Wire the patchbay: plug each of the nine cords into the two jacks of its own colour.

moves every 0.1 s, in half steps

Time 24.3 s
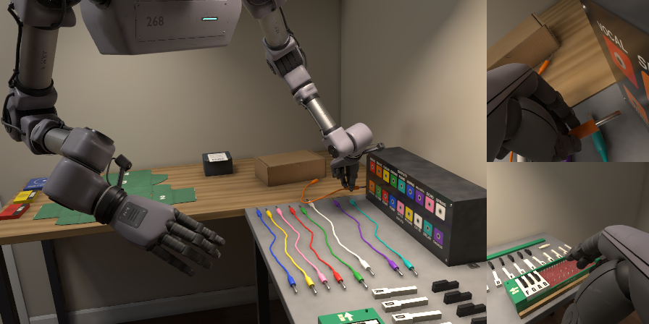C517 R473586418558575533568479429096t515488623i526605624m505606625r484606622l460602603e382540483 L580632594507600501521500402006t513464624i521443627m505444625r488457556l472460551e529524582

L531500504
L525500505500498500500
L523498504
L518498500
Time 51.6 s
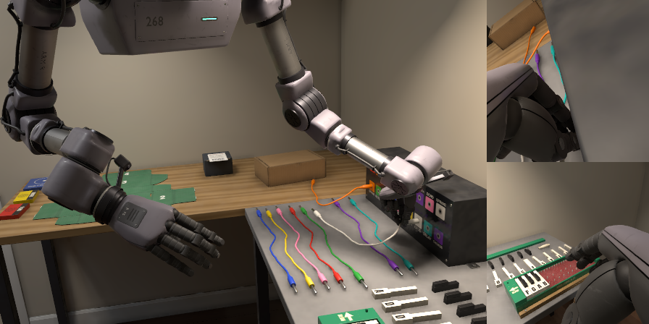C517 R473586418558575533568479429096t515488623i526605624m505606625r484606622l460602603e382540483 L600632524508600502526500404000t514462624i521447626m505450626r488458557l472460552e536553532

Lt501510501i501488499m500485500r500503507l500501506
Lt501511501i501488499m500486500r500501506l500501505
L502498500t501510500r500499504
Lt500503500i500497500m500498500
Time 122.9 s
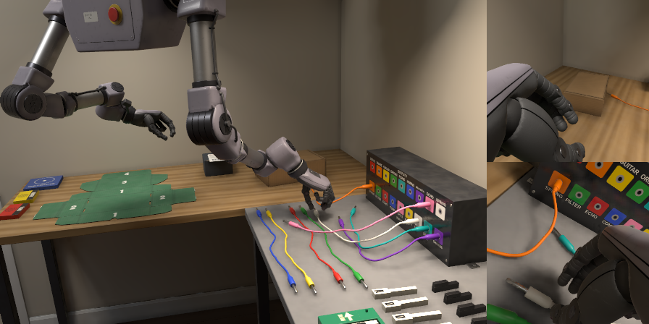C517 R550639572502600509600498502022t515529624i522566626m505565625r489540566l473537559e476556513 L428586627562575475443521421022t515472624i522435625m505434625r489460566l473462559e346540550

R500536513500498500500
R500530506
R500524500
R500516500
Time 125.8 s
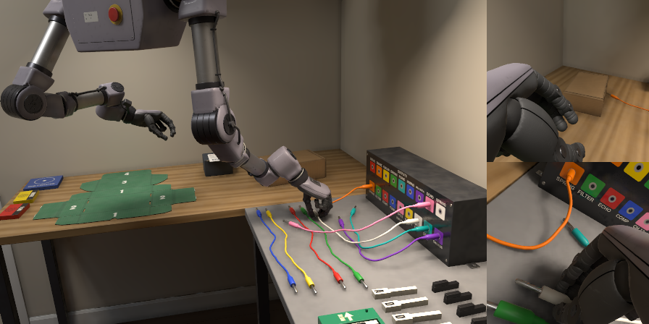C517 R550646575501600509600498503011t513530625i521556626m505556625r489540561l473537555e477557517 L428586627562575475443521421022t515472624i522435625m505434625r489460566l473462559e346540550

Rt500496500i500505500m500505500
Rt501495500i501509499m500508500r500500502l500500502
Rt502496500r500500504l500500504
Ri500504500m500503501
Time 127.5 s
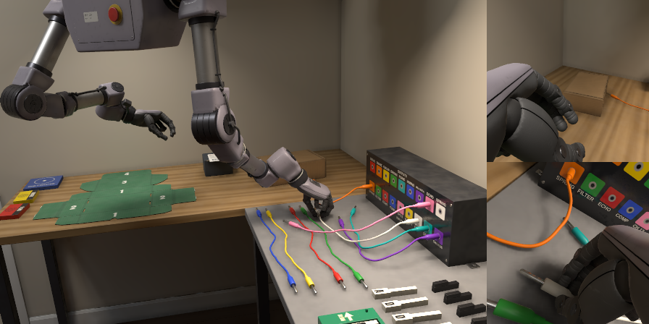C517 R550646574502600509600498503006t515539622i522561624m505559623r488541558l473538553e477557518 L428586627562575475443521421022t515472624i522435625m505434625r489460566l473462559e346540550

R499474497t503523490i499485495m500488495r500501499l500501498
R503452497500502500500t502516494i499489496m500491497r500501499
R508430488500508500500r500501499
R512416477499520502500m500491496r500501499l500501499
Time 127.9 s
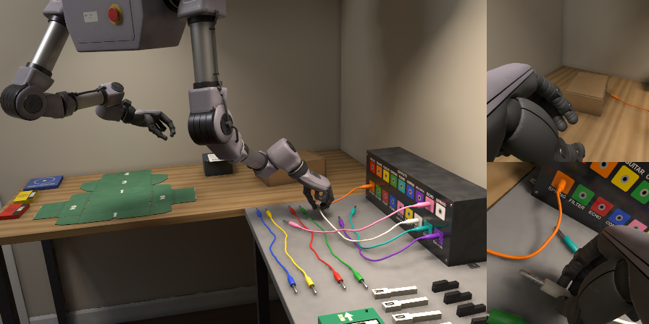C517 R551637573502600509600498500007t515538622i522561625m505559624r488542556l472539551e476556513 L428586627562575475443521421022t515472624i522435625m505434625r489460566l473462559e346540550

R521408457499534502500t503521491i499488496m500490495
R531406437500550500500t504524489i499486495m500489494
R540416416500562500500t504527486i499485494m500487493
R546432404499566502500i499484493
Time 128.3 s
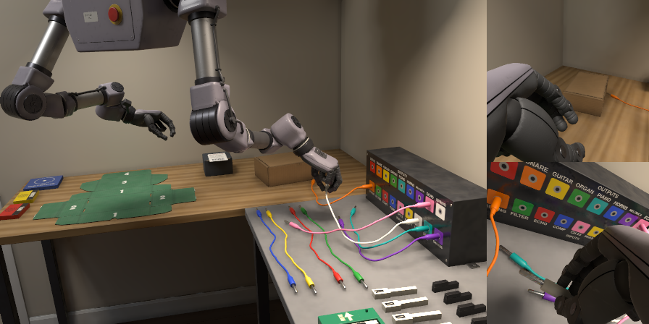C517 R556618561504600509595499468006t515538622i522561625m505559624r488543556l472540550e480553502 L428586627562575475443521421022t515472624i522435625m505434625r489460566l473462559e346540550

R553446396499566502500t504529486i499482493m500485493
R559456385498568499500t504528487
R560468383498570499500
R560476381497570501500
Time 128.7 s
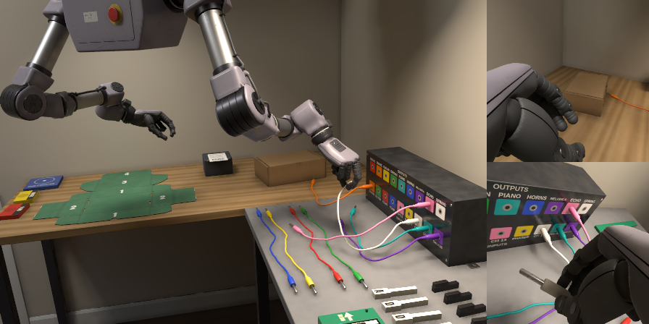C517 R567609538507600507569500428006t515539623i522560625m505559624r488543556l472540550e498543490 L428586627562575475443521421022t515472624i522435625m505434625r489460566l473462559e346540550

R562486382497568501500
R564496383500566500500
R565504387500558500500
R564512395498544499500
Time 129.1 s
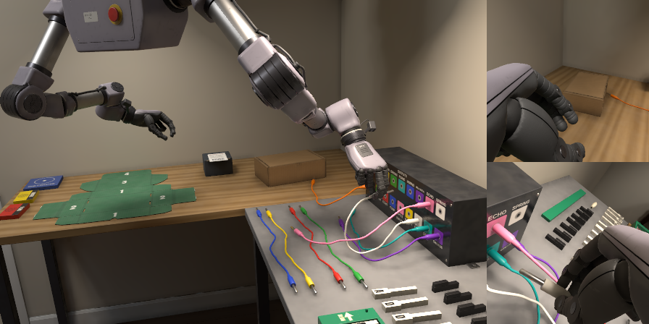C517 R581608514508600503530501405006t515538623i522560625m505558624r488543556l472540550e517527482 L428586626562575475443521421022t515472624i522435625m505434625r489460566l473462559e346540550

R556522413497528501500
R547530432500514500500
R532528458500504500500
R519524477
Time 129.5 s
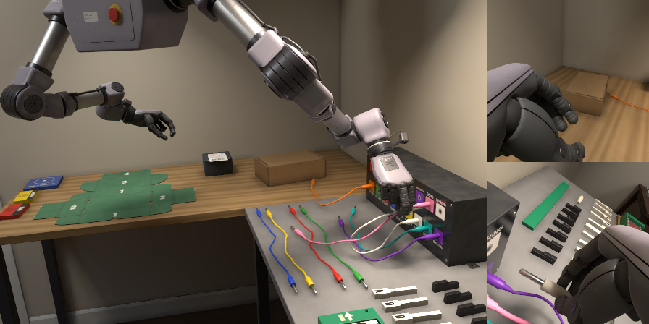C517 R590613499508600502516501401006t515538623i522560625m505558624r488543556l472540550e522525484 L428586626562575475443521421022t515472624i522435625m505434625r489460566l473462559e346540550

R509514493
Rt503522490i499486494m500489494
Rt503519492i499488495m500490495
hold
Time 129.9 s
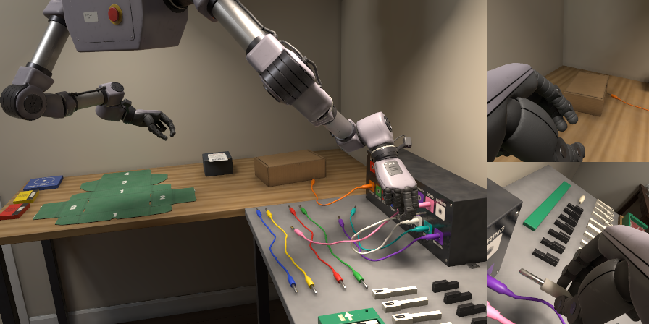C517 R592615498508600502517500401006t515538623i522561625m505558624r488543556l472540550e521527485 L428586627562575475443521421022t515472624i522435625m505434625r489460566l473462559e346540550

hold
R510500501500502500500
R521500505499502502500
R533500509499504504500
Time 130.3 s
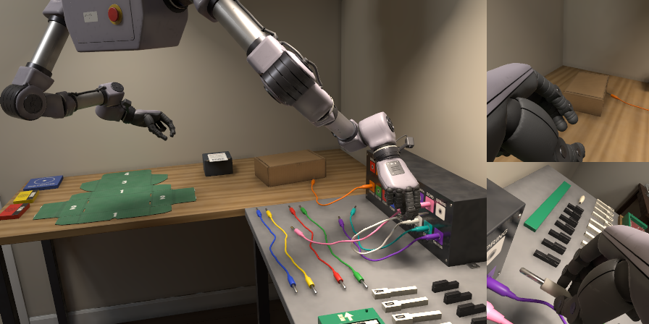C517 R593615498508600502516500401006t516538623i522561625m505558624r488543556l472540550e522528488 L428586626562575475443521421022t515472624i522435625m505434625r489460566l473462559e346540550

R537500509499504504500
R535500508
R530500506500502500500
R526500505
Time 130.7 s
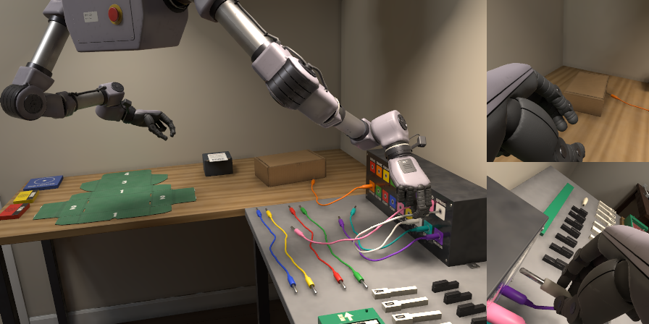C517 R601615500506600501514500401007t516538623i522561625m505558624r488543556l472540550e525532496 L428586627562575475443521421022t515472624i522435625m505434625r489460566l473462559e346540550

R524498504
R518498504
R512498502
R509498503t502521491i499487496m500489495
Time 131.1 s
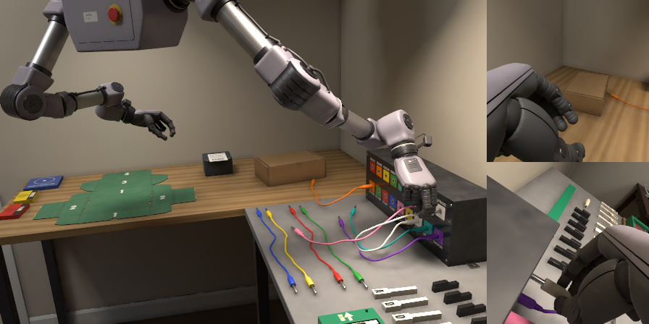C517 R604615501506600501513500401007t515538623i522561625m505558624r488543556l472540550e527533500 L427586627562575475443521421022t515472624i522435625m505434625r489460566l473462559e346540550

Rt503525489i499485495m500488494
Rt504528487i499483494m500486493
Rt504529486i499482493m500485492
Rt504530484m500484491
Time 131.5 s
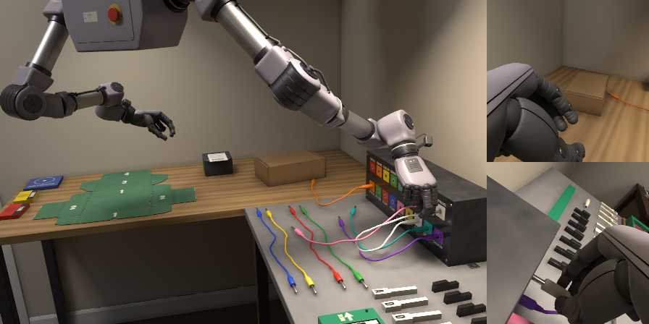C517 R604615501506600501513500401006t515538623i522561625m505558624r488543556l472540550e527533500 L427586626562575475443521421022t515472624i522435625m505434625r489460566l473462559e346540550

R508498503t505531484i499481492
R510498501
R512496502
R513494505
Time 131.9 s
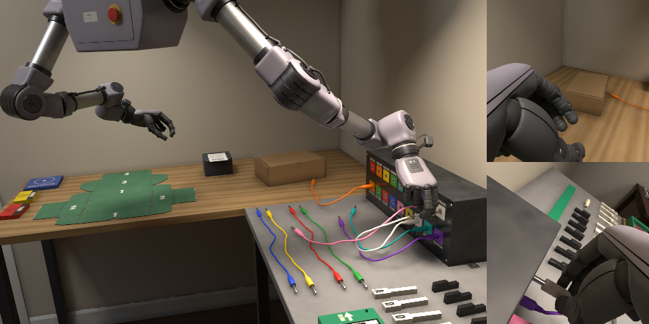C517 R604616501505600501513500401006t514539623i522560625m505558624r488543556l472540550e527533501 L427586626562575475443521421022t515472624i522435625m505434625r489460566l473462559e346540550

R515494505
hold
R507498505
hold
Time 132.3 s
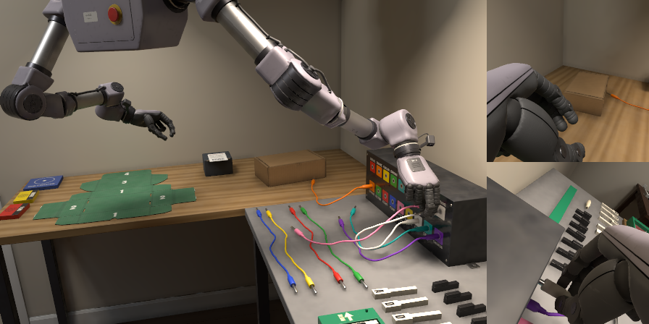C517 R606615501506600501513500401006t515539623i522560625m505558624r488543556l472540550e528533502 L427586626562575475443521421022t515472624i522435625m505434625r489460566l473462559e346540550

hold
hold
R504500501t506534481i498479491m500482490
R501502498t506535480
Ri498479490
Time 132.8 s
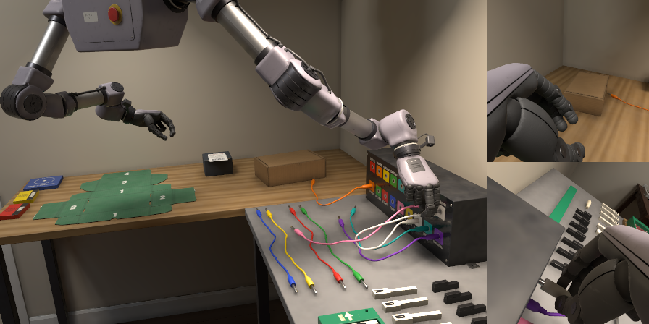C517 R605615501506600501513500401006t515539623i522560625m505558624r488543556l472540550e527533502 L428586627562575475443521421022t515472624i522435625m505434625r489460566l473462559e346540550

R500502500t504527486i499484493m500486492
Rt501510497i500494498m500495498
Rt500499500i500501500m500501500
hold
Ri500501500
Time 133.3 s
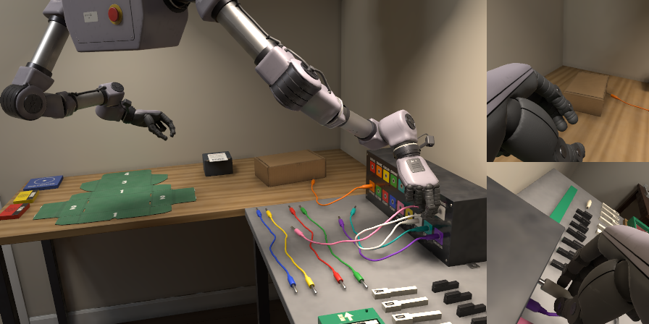C517 R605615501506600501513500401010t515537623i522562625m505560624r488543556l472540550e527533502 L428586627562575475443521421022t515472624i522435625m505434625r489460566l473462559e346540550

Rt500500499m500501500
Rt500498500i500502500m500502500
Ri500502500m500502500
R498502499t500498500i500502500m500502500
R485502495499508497500m500501500
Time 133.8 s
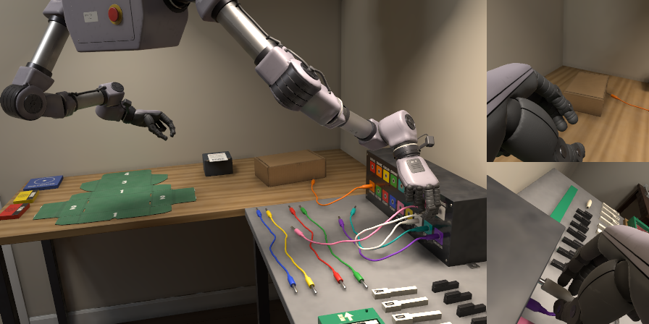C517 R605616501506600501513500401014t515535623i522564625m505562624r488543556l472540550e527534502 L428586627562575475443521421022t515472624i522435625m505434625r489460566l473462559e346540550

R474502491499514496500t500497501i500499500r500498504l500499504
R477502492501512496500t500497501i500499500r500497506
Rm500500501r500498510l501498508
Rt500502501i500496500m500497501
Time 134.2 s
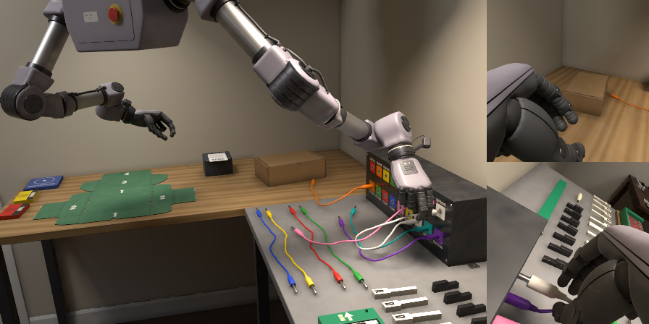C517 R602616500509600501506500400017t515531624i522564625m505563625r489540564l473538557e526533498 L428586627562575475443521421022t515472624i522435625m505434625r489460566l473462559e346540550

R502500501r500500504
Rt500504500i500496500m500495500
Rt500505500i500495500m500495500
Rt500505500m500495500
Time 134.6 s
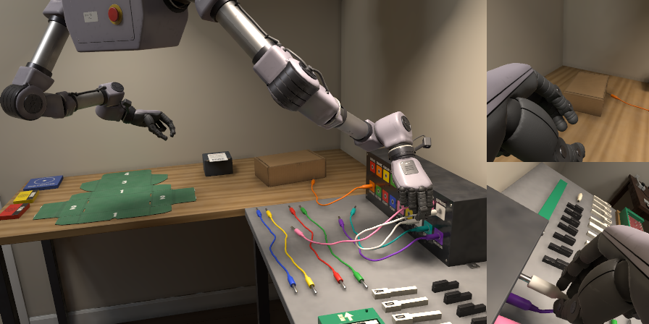C517 R602616500509600501506500400008t515535624i522559625m505558625r489540566l473538559e526533499 L428586627562575475443521421022t515472624i522435625m505434625r489460566l473462559e346540550

Ri500495500m500495500
Rt501500500i500495500m500495500
Ri500500499m500494500
Ri500501499m500494499
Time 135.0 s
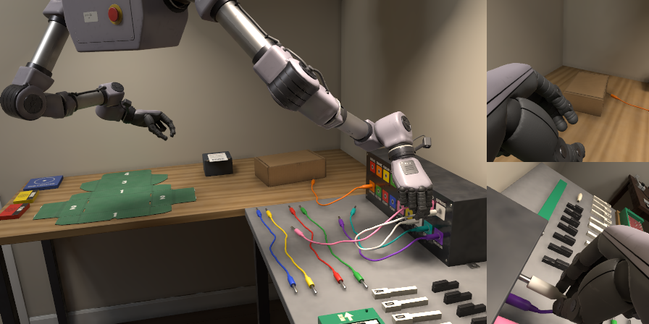C517 R602616500509600501506500400004t515535625i521556625m505552626r489540566l473538559e526533499 L428586626562575475443521421022t515472624i522435625m505434625r489460566l473462559e346540550

Rt500503499i500499499
Rt501516495i499492498m500493496r500500499l500500499
Rt503524491i499487496m500490493r500500497l500500497
Rm500490494
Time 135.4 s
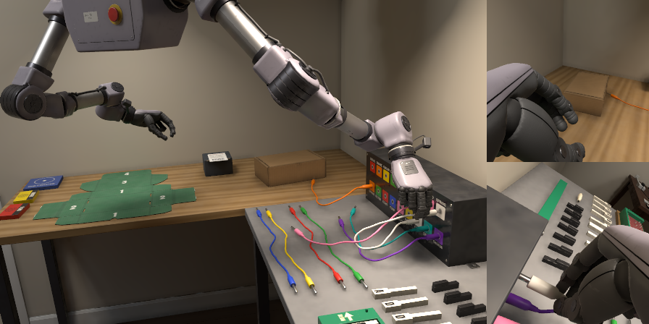C517 R602616500509600501506500400001t514536625i521554625m505552625r489540564l473538557e526533498 L428586627562575475443521421022t515472624i522435625m505434625r489460566l473462559e346540550

Rt503523491r500500497
Rt503524491i499489496m500489494r500500497l500500498
Rt503524490l500500498
Rt504525489i499488495m500488493r500500497l500500498
Rt504526489i499487495l500501498
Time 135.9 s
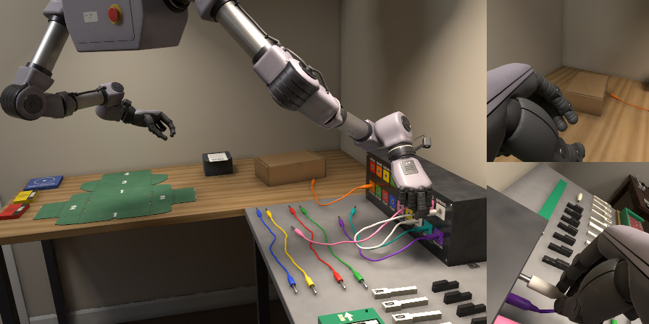C517 R602616500509600501506500400001t514537624i521554625m505552625r489540561l473538555e526533499 L428586627562575475443521421022t515472624i522435625m505434625r489460566l473462559e346540550

R502500501t504527488i499486494m500487493r500501497l500501498
R509496503t504528488l500501498
R519494507t505531486i499485493m500485492r500501498l500501498
R521492507t505534483i499482492m500483490r500501498
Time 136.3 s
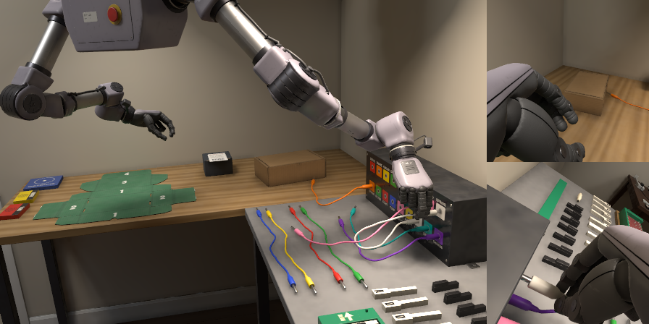C517 R602616500508600500505500400001t514537624i521554625m505552626r488541557l473539552e526533500 L427586626562575475443521421022t515472624i522435625m505434625r489460566l473462559e346540550

R521490507t506538479i498480490m500481488l500501499
R523488508t507541476i498478489m500479487r500501499l500501499
R522488510t507542475i498477488m500479486
R524488510r500501500
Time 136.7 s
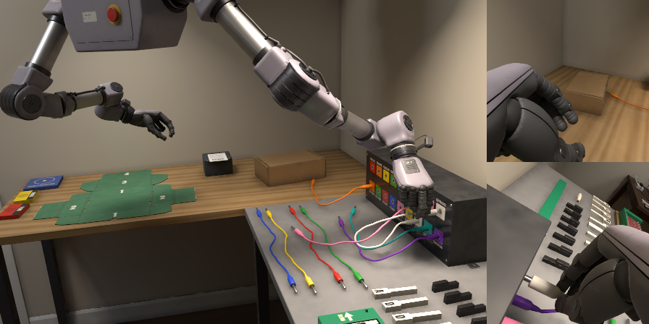C517 R602616500507600500505500400000t514538624i521554625m505552625r488542556l472540551e527533501 L427586626562575475443521421022t515472624i522435625m505434625r489460566l473462559e346540550

R526488511m500478486
R526488509
R528488510
hold
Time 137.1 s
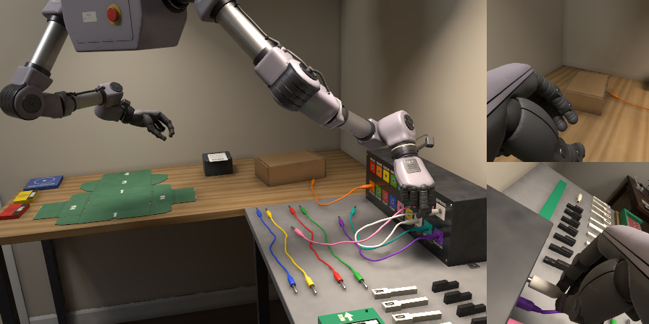C517 R603616500507600500505500400000t514539624i521555626m505552625r488543556l472540551e527534502 L427586626562575475443521421022t515472624i522435625m505434625r489460566l473462559e346540550

hold
hold
R525492509
R528494510
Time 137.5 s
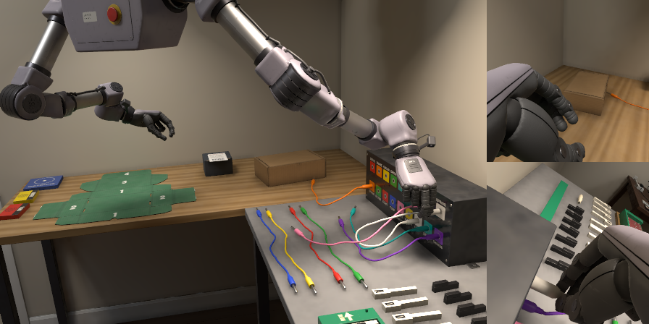C517 R605615500507600500505500400000t514539624i521555626m505552625r488543556l472540551e528534503 L427586626562575475443521421022t515472624i522435625m505434625r489460566l473462559e346540550

R530492511
R528492510
hold
hold
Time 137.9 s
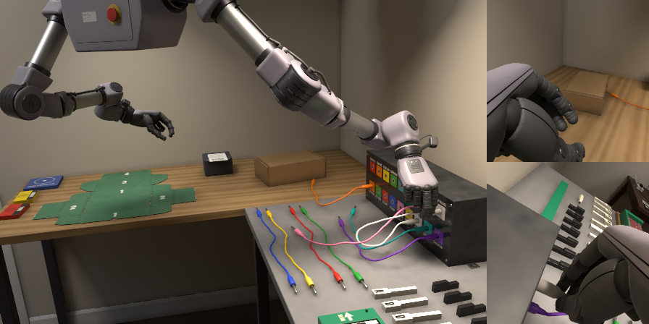C517 R605616500507600500505500400000t513539624i521555626m505552625r488543556l472540551e529534505 L427586626562575475443521421022t515472624i522435625m505434625r489460566l473462559e346540550

hold
R511494506t507538479i498479490m500481488r500500501l500500501
R500498500t504520491i499491496m500494495r500498504l500499504
R500500500t502498499i501506499m500508499r500497507l501497506
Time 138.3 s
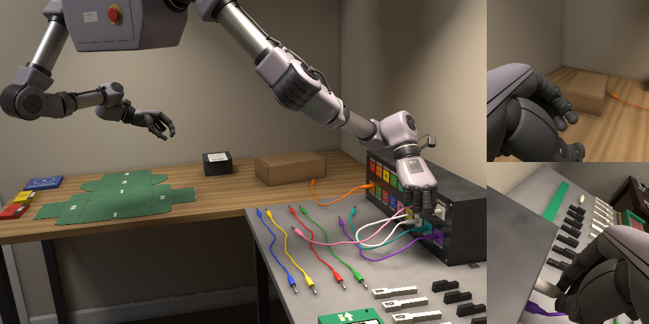C517 R605616500508600500506500400000t514538624i521555626m505552625r488542557l472540552e528534503 L427586626562575475443521421022t515472624i522435625m505434625r489460566l473462559e346540550

Rt501490501i501511500m500513500r500499505l500499505
R502500501t501488501i501510500m500512500r500499506l500499505
Ri501507500
Rt500497500i500502500m500502500
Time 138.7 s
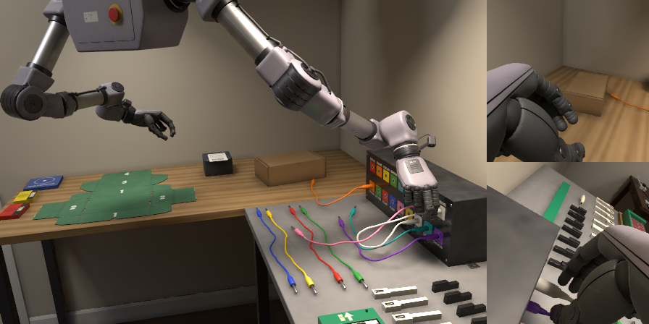C517 R605616501509600501506500400024t515527624i522566625m505566625r489540565l473538559e527534502 L428586627562575475443521421022t515472624i522435625m505434625r489460566l473462559e346540550

Rr500500501
R498500499i500499500
hold
hold
hold
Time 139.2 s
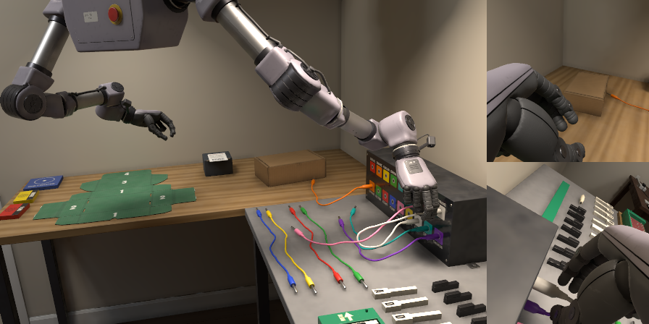C517 R605616500509600501506500400023t515528624i522566625m505566625r489540566l473538559e527534502 L428586627562575475443521421022t515472624i522435625m505434625r489460566l473462559e346540550

R498494499
R494484498
R482472498
R467466503500496500500
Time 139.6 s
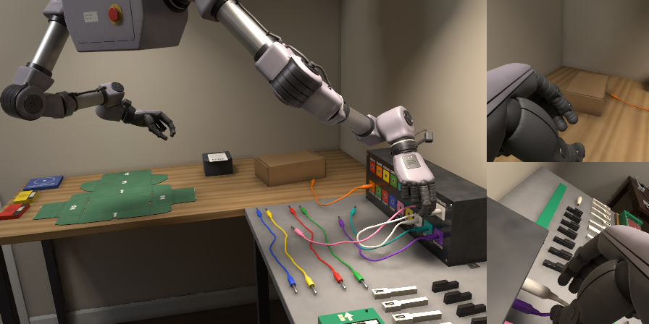C517 R603613500509600501506500400023t515528624i522566625m505566625r489540566l473538559e527531497 L428586627562575475443521421022t515472624i522435625m505434625r489460566l473462559e346540550

R442468516500482500500
R419474533500466500500
R401480552499446502500
R395484569499428502500
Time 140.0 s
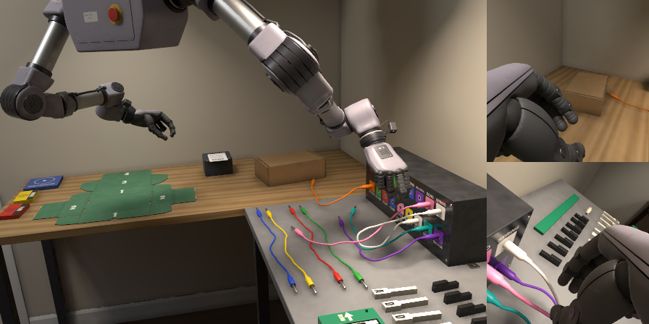C517 R588607506509600502528499404023t515528624i522566625m505566625r489540566l473538559e523521481 L428586626562575475443521421022t515472624i522435625m505434625r489460566l473462559e346540550

R395488582499416502500
R400492586501414503500
R406494592502414501500
R410496596501414498500
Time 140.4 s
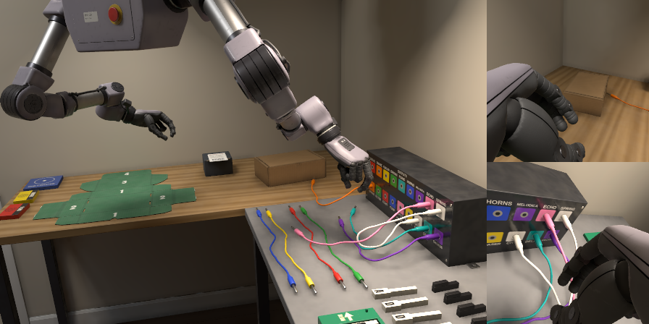C517 R565604526506600506582499443023t515528624i522566625m505566625r489540566l473538559e507523472 L428586626562575475443521421022t515472624i522435625m505434625r489460566l473462559e346540550

R414500595501420498500
R422504591500428500500
R436510579502446501500
R450516563503464499500
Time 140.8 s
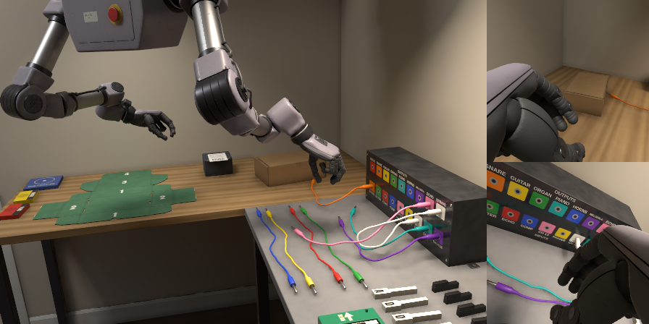C517 R551605542503600508598499481023t515528624i522566625m505566625r489540566l473538559e486534475 L428586627562575475443521421022t515472624i522435625m505434625r489460566l473462559e346540550

R466518543
R481514525500494500500
hold
R499502502
